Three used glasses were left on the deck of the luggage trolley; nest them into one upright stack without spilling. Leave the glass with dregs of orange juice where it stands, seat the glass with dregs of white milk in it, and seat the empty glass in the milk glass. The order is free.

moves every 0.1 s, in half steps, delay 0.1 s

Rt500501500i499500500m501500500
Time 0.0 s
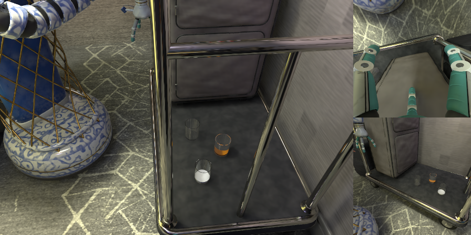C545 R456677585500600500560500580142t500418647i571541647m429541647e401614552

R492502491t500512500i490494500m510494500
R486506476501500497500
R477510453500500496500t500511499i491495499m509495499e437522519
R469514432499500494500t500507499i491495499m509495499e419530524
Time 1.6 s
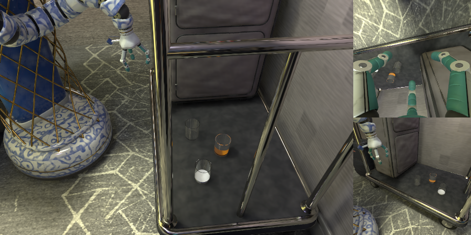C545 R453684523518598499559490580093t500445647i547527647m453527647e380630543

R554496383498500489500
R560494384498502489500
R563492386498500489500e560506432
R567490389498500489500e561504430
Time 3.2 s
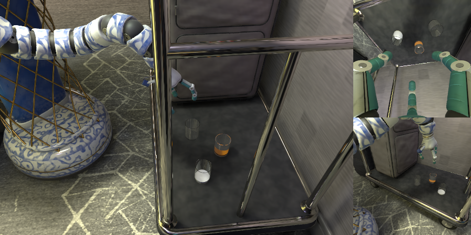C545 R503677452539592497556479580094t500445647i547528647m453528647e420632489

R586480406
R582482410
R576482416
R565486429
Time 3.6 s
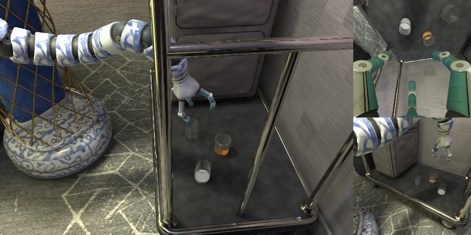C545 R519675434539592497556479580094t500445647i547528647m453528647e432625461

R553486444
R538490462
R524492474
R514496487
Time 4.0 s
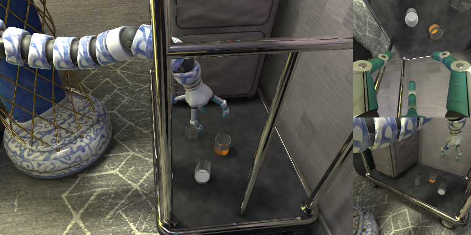C545 R527673426539592497555479581094t500445647i547528647m453528647e437620448

hold
hold
hold
hold
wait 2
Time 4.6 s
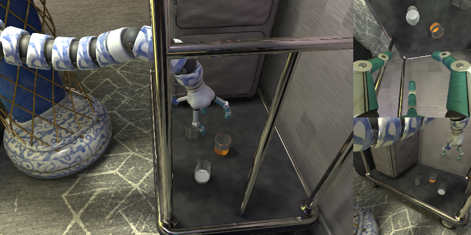C545 R528673424540592497555478580094t500445647i547528647m453528647e437620446

R500496504
hold
hold
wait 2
R499500503e498500497
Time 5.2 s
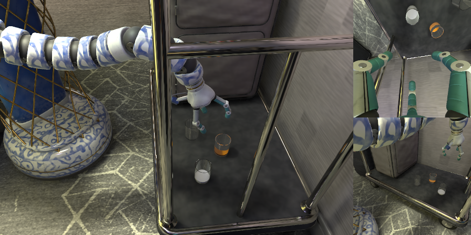C545 R528673425540591497555478580094t500445647i547528647m453528647e437620446

R499508503e498506497
R498520501e498520497
R499532503e499532498
R498544501e499546498
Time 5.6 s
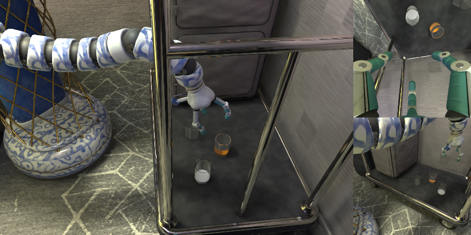C545 R528675425540591497555478580094t500445647i547528647m453528647e437621446

R499554503e499554498
R501564502e499562498
R501566502e499562498
R498556501e499556498
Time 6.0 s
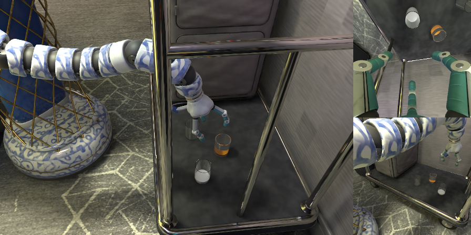C545 R528686425540591497555478580094t500445647i547528647m453528647e437632446

R498554501e499554498
R498552501e499554498
R499554503e499556498
R498554501e500556500
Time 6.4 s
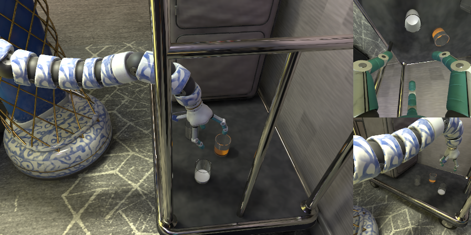C545 R528695425540591497555478580094t500445647i547528647m453528647e437639446

R500548500e499550498
R501548502e499550498
R500548500e499552498
R498552501e500556500
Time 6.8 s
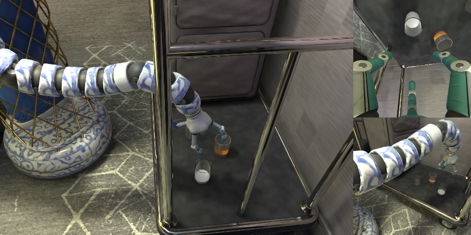C545 R528705425540591497555478580094t500445647i547528647m453528647e437651446

R498552501e500554500
R501548502e499550498
R501550502e499550498
R500550500e499552498
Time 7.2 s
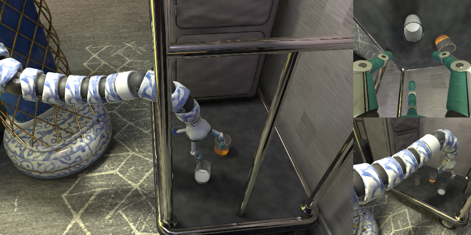C545 R528714425540591497555478580094t500445647i547528647m453528647e437660446

R498552501e499554498
R498550501e499554498
R498552501e499556498
R500548500e500554500
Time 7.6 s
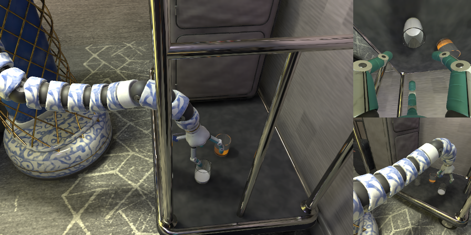C545 R528722425540591497555478580094t500445647i547528647m453528647e437667446

R501542502e502548499
R501532502e502538499
R500520500
hold
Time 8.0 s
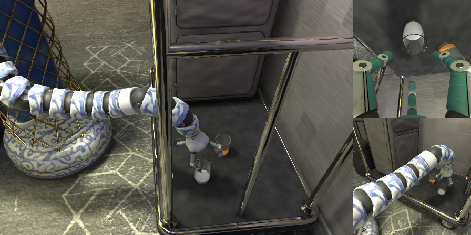C545 R528729425540592497555478580094t500445647i547528647m453528647e437675446

hold
hold
R492508507
R486518513
R485538514
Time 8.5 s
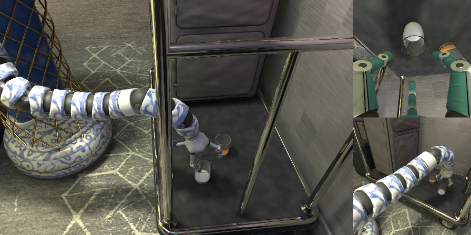C545 R527731426540592497555478581094t500445647i547528647m453528647e436678447

R490556511
R494572506
R496580505
R497574502
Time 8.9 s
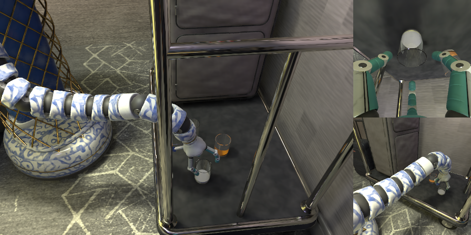C545 R526742427540592497555478580094t500445647i547528647m453528647e434684449

R498560501499500498500
R500542500
R500526500
R500514500
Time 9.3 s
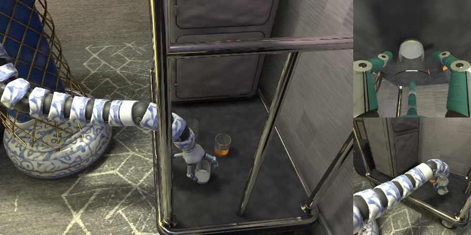C545 R525751427540591497555478581094t500445647i547528647m453528647e433689448

R500506500
R500502500
R500500500
hold
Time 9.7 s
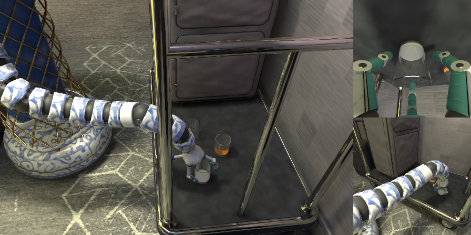C545 R526752427541591497555478581094t500445647i547528647m453528647e433690448

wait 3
R500500500
hold
hold
R500498500
hold
hold
Rt500505500i496497500m504497500
hold
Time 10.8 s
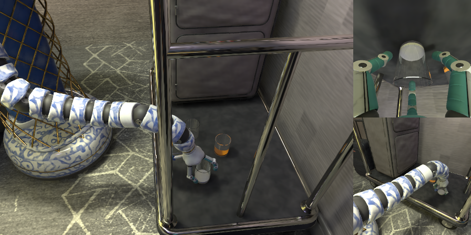C545 R526753427541591497555478581094t500445647i547528647m453528647e433690448

Ri496497500m504497500
Rt500504500i496498500m504498500
Rt500504500i496498500m504498500
Rt500505500i496498500m504498500
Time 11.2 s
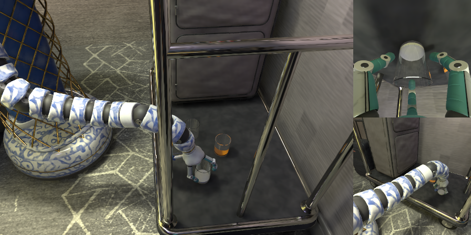C545 R526753427541591497555478581082t500451647i543524647m457524647e433690448

Rt500505500i496498500m504498500
Rt500505500i496498500m504498500
Rt500505500i496498500m504498500
Rt500505500i496498500m504498500
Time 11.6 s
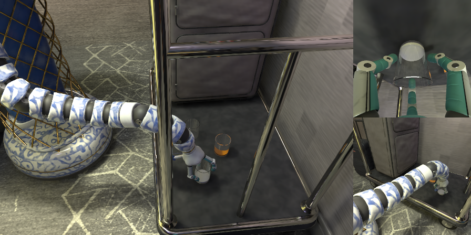C545 R526753427541591497555478581071t500457647i538522647m461522647e433690448

Rt500501500i496497500m500500499
Rt500504499i495497499m505497499
Rt500510498i487492497m514492497
Rt500517496i480488494m522487494
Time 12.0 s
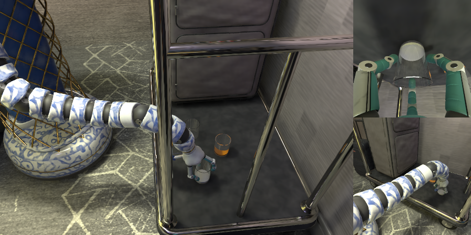C545 R526753427541591497555478581068t500459647i536521647m462522646e433690448

R500490500t500518495i479488493m522487493
R500476500m521487494
R500456500m520488494
R501432502
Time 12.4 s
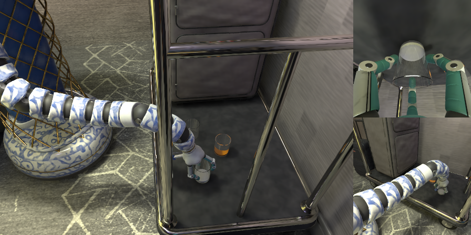C545 R526751427541591497555478581066t500460646i536520646m464521646e433689448

R506410510
R511394523499500498500
R524392541500500496500
R540402565499500494500
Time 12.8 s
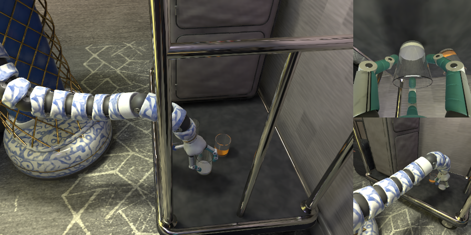C545 R527736429542591497555478581066t500460646i536520646m464521646e435683451

R555428586499500491500
R565458603499500491500
R568482604498500489500m519487494
R565496603499500491500
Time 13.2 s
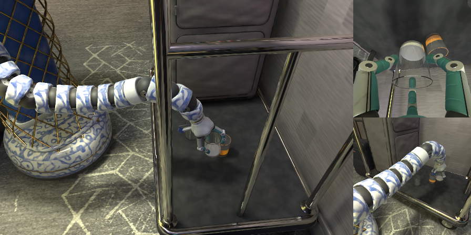C545 R538724445546589496554475581066t500460646i536520646m464521646e441673459

R559502593499500491500
R548502578500500493500
R537502559
R526502540500500496500
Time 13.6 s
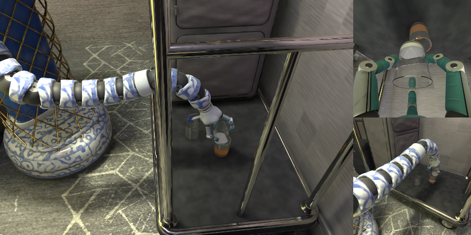C545 R547724459550587496553474581066t500460646i536521646m464521646e445671463

R514504524
R509498516
hold
R503496505
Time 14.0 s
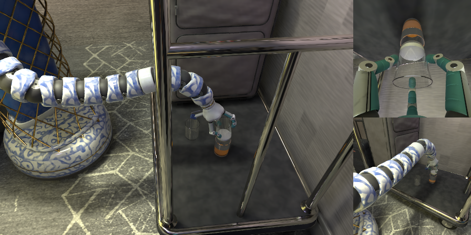C545 R549725463551586496553473581066t500460646i536521646m464521646e447669465

R501496502
R501496502
hold
hold
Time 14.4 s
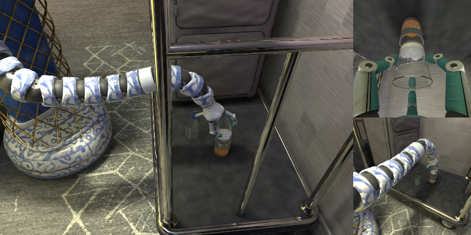C545 R550725464551586496553473581066t500460646i536521646m464521646e448669465

hold
hold
Ri479488493m518486494
hold
